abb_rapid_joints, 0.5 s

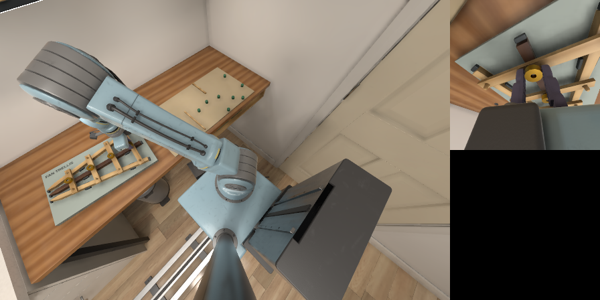R joints -34 43 -17 102 8 44 106, 542 204 935, 0 0 -100, -94 35 0, 25. Torso joints 580. Base. Camera -17 140 1546, 30 -32 -90, -72 -69 0
MoveAbsJ [-34.4,43.4,-16.7,101.6,7.9,43.7,105.8], vmax, fine, tool0;
g_MoveTo 25.2;
Set_torso [579.9];
Set_base [0.0,0.0,0.0];

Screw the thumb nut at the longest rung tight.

MoveAbsJ [-41.9,44.7,-28.2,103.7,20.0,45.9,138.2], vmax, fine, tool0;
g_MoveTo 0.3;
Set_base [0.0,0.1,0.0];
